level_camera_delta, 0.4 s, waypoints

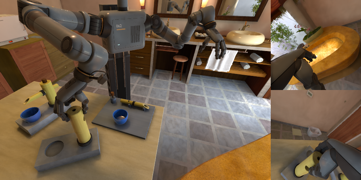R -214 343 331, 0 100 -1, -88 0 -47, 42, tips 17 18 124, 26 76 125, 6 76 124, -14 43 56. L 441 265 750, 0 100 0, -50 0 87, 96, tips 17 13 122, 29 -106 123, 6 -107 125, -18 -107 121. Base. Camera 553, 1 58 81, 100 -1 0

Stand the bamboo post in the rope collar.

R500524500500500500485t505537488i498481496m500482494r500500500 L500500500 B500500500
